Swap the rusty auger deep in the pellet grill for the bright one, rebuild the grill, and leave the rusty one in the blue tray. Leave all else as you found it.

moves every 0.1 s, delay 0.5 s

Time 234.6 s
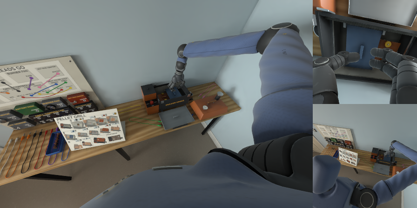C552 R545676432498600501414499449022t500477659i515522660m485522660e625545371 E486552

R500509460500471500500e507501495
R500510460500470500500
R499510463500470500500
R500512466499471499500
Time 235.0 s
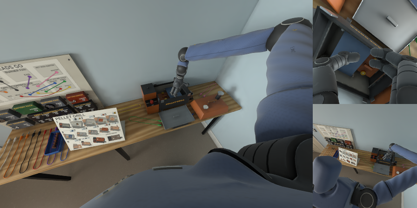C552 R545676416499600501445500416022t500477659i515522660m485522660e630541367 E486552

R500516470499473500500e508521495
R500522474499476500500e507526496
R500532479500484500500e502524500
R498541484500493500500e496524504
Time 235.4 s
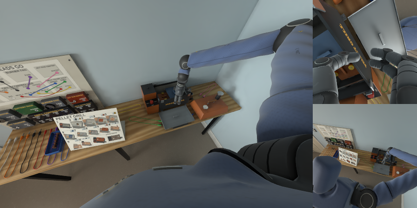C552 R545682399500600500489500401022t500477659i515522660m485522660e633543365 E486552

R499542488e494524504
R499532494
R499518497
hold
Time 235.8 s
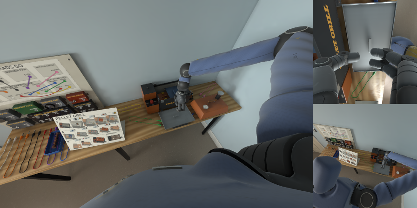C552 R545690387500600500527500404022t500477659i515522660m485522660e634551365 E486552

R500499499
hold
R499499499
R499506499
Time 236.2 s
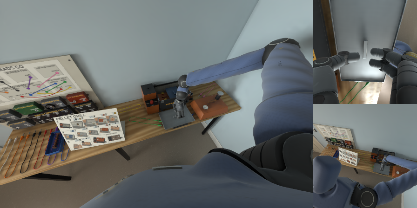C552 R545708383501600499530499405022t500477659i515522660m485522660e631560366 E486552

R501517500501501501500
R501520500
R501515499
R499508499
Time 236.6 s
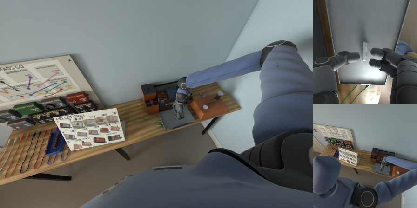C552 R545709383501600499530499405022t500477659i515522660m485522660e631560366 E486552

hold
hold
Rt500505500i500495500m500495500
hold
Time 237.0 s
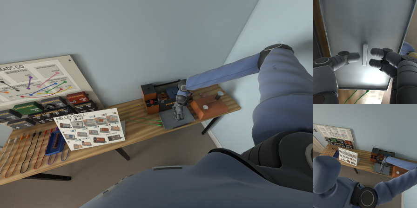C552 R546715383500600500529500404022t500477659i515522660m485522660e631564366 E486552

Ri500495500m500495500
Rt500503500i500495500m500495500
Rt500503500i500495500m500495500
Ri500495500m500495500
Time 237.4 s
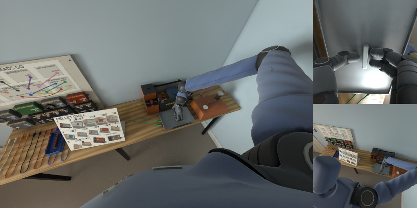C552 R546717384500600500529500404021t500478659i515521660m485521660e631566366 E486552

Rt500499499i500499499m500499499
Rt500507495i500494496m500493496
Rt500515490i500488493m500488493
Rt500519487i500485491m500484491
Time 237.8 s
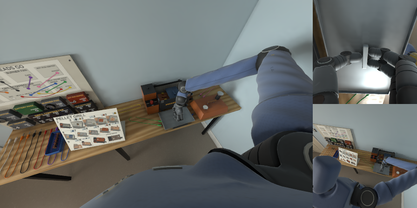C552 R546717384500600500529500404010t500483659i515515660m485515660e631566366 E486552

Rt500518489m500485492
Rt500519489i500485492m500484492
hold
hold
Rt500518488m500484491
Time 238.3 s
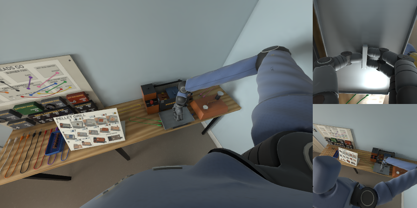C552 R546718383500600500529500404006t500485657i515513659m485513659e631566366 E486552

R500496499
R500490499
R499479499e503487499
R499464499
R499450500
R499441499
R500438499e511469492
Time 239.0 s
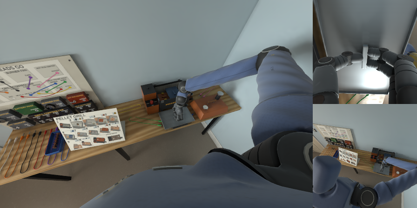C552 R546716383500600500529500404006t500485658i515513659m485513659e631565366 E486552

R499437502e509467492
R498438508e510470491
R497445520501500501500e509476491
R495456533503500502500e506482494
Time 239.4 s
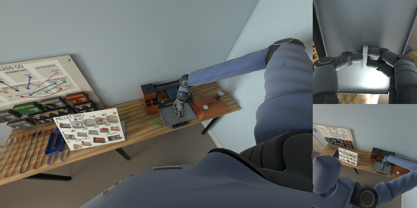C552 R546700383499600501529501404006t500485658i515513659m485513659e634557364 E486552

R492473546503500503500e497490501
R489487554503500504500e490496507
R488493557503500503500e485498511
R486493557503500503500e481501514
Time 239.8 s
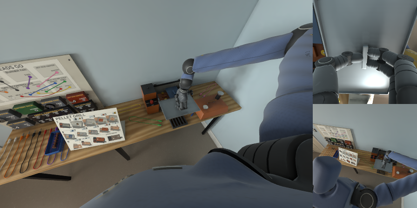C552 R545672388498600502529502404006t500485658i515513659m485513659e640541360 E486552

R486495555503500503500e481503514
R486498553504500503500e479505515
R488508546e477509516
R490516536e478512515
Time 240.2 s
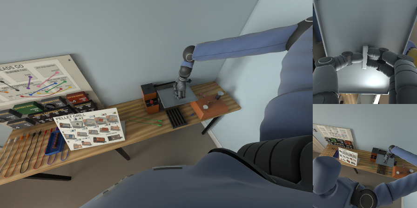C552 R542666408494600505529507404006t500485658i515513659m485513659e638538361 E486552

R494521520502501501500e485514510
R498519506
R500509498
R499499497
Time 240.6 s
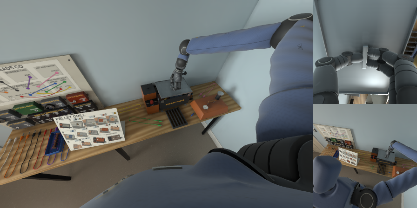C552 R536667434490599508529511405006t500485658i515513659m485513659e626539369 E486552

hold
hold
hold
R500504499500499499500
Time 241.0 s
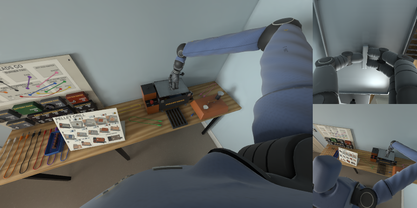C552 R535675440489599509528512405006t500485658i515513659m485513659e623543371 E486552

R501509499499499499500
R503509499
R505505500500500499500
R503505499
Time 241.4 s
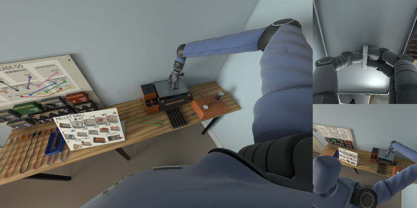C552 R535675440489599510528513405006t500485658i515513659m485513659e623543372 E486552

R500506497501500498500
R500506494501500497500
R500506492501500496500
R499507494498500495500
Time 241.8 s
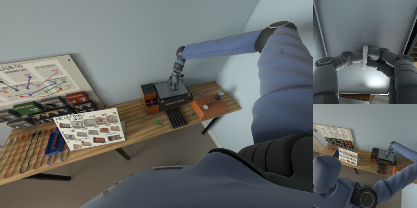C552 R537680440490599509529511405006t500485658i515513659m485513659e622546372 E486552

R497509498494500495500
R496512500492500496500
R497512501494500497500
R498509501497500499500
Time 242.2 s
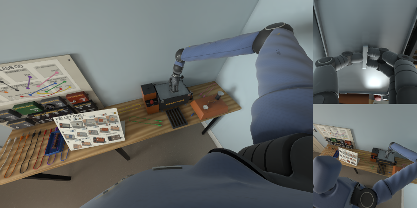C552 R537684439494599510529511405006t500485658i515513659m485513660e619547374 E486552

R500506500
R500501499
hold
hold
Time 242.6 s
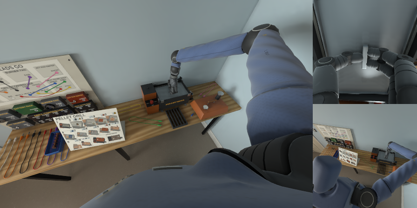C552 R536690439500600500530500405006t500485658i515513659m485513660e610550378 E486552

hold
R499497499
hold
hold
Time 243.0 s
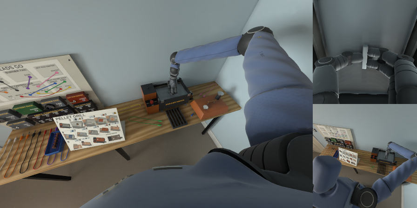C552 R536692439500600499530499405006t500485658i515513659m485513660e609551379 E486552

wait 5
R499498499t500513493i500488494m500488494
Rt500504498i500496498m500496498
Rt500499500i500501500m500501500
Rt500498500i500502500m500502500
Rt500497500i500503500m500503500
R500499498t500496500i500504500m500505500
Rt500493500i500507500m500507500
Rt500493500i500505500m500505500
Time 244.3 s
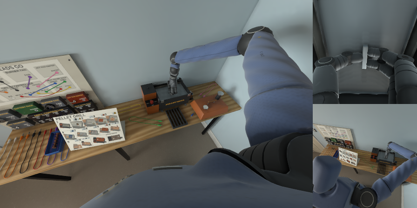C552 R536692439500600499530499405007t500484658i515514660m485514660e609551379 E486552

Rt500494500
hold
R499495498t500495500i500505500m500505500
R500480493t500494501i500508500m500509500
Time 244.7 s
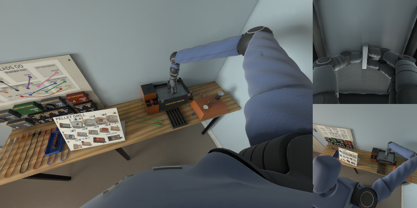C552 R537692439500600499530499405014t500481658i515517660m485517660e609551379 E486552

R501467487500502499500t500496501m500507500
R502471481500511499500
R504483476500520500500
R505491473500526500500
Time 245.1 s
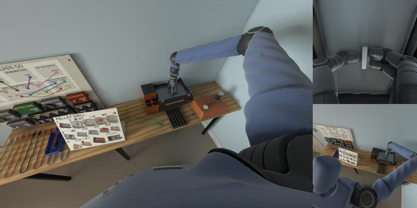C552 R537692439500600499530499405024t500474658i515521660m485521660e609551379 E486552

R505494470499529499500
R505495467499529499500
R505496464500529500500e520503488
R506496463500529500500e519502488
